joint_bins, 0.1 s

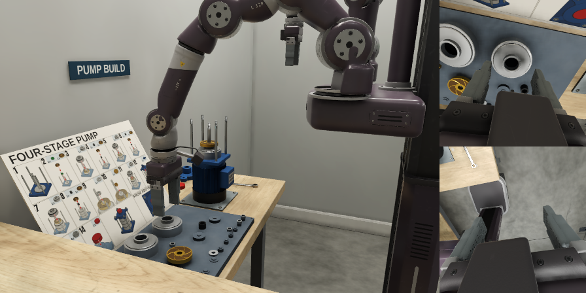R joints 25 -2 -3 134 0 51 -29, 287 -294 1156, 1 0 -100, 6 -100 0, 94. L joints 18 44 53 59 1 25 -15, 447 311 805, -1 -1 -100, 5 -100 1, 66. Torso joints 778. Base. Camera -24 996 1180, 41 -88 -26, -91 -42 0

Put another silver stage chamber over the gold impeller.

128 128 128 128 128 128 128 255 128 131 127 126 128 128 128 179 128 128 128 128
